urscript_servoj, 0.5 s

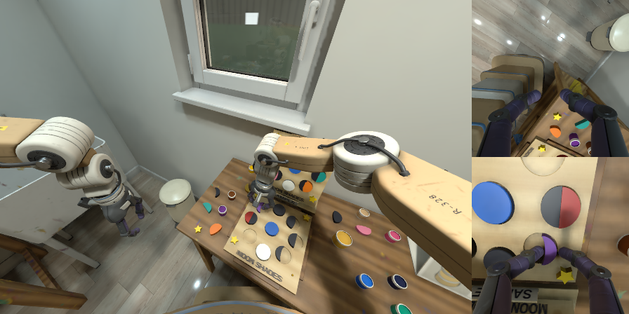R joints 83 -4 -113 56 -67 6 90, 435 -93 31, 0 0 -100, 47 88 0, 21, tips 0 -18 146, 0 20 147. L joints 109 47 -118 127 -71 1 -5, 308 301 146, 0 0 -100, 99 13 0, 27, tips 0 22 146, 0 -21 147. Torso joints 568. Base. Camera 101 3 622, 72 1 -69, 1 -100 0
servoj([1.4470, -0.0656, -1.9724, 0.9687, -1.1688, 0.1040, 1.5685]) # right
rq_move(213) # right
set_thumb([0.000, -0.018, 0.146]) # right
set_index([0.000, 0.020, 0.147]) # right
servoj([1.9052, 0.8185, -2.0639, 2.2191, -1.2385, 0.0257, -0.0925]) # left
rq_move(201) # left
set_thumb([0.000, 0.022, 0.146]) # left
set_index([0.000, -0.021, 0.147]) # left
set_torso([0.568])
set_base([0.000, 0.000, 0.0000])

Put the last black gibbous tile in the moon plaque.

servoj([1.4470, -0.0512, -1.9681, 0.9902, -1.1687, 0.0941, 1.5733]) # right
rq_move(208) # right
set_thumb([0.000, -0.020, 0.146]) # right
set_index([0.000, 0.019, 0.147]) # right
set_index([0.000, -0.022, 0.148]) # left
set_base([0.000, 0.000, 0.0003])
